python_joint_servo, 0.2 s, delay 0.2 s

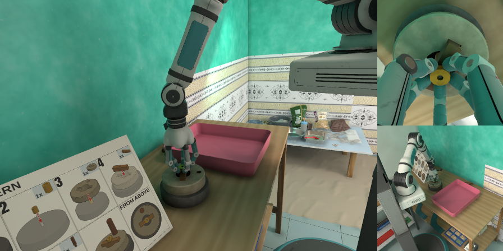R joints -47 56 96 0 27 -152, 431 394 107, 0 0 -100, -95 -32 0, 23, tips 0 -19 147, 19 -7 147, 12 16 147, -12 16 147, -19 -6 147. Torso joints 848. Base. Camera -72 804 489, 69 -63 -34, -70 -71 -10
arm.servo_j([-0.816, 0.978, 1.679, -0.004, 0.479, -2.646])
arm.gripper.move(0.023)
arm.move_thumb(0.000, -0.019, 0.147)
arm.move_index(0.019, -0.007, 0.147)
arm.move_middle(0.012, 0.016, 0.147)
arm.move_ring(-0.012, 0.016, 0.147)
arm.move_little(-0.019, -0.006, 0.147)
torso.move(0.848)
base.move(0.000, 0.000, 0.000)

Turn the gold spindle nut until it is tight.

arm.servo_j([-0.817, 0.980, 1.674, -0.004, 0.488, -1.833])
arm.gripper.move(0.006)
arm.move_thumb(0.000, -0.004, 0.139)
arm.move_index(-0.001, 0.000, 0.135)
arm.move_middle(-0.001, 0.000, 0.135)
arm.move_ring(-0.001, 0.001, 0.136)
arm.move_little(0.000, -0.001, 0.135)
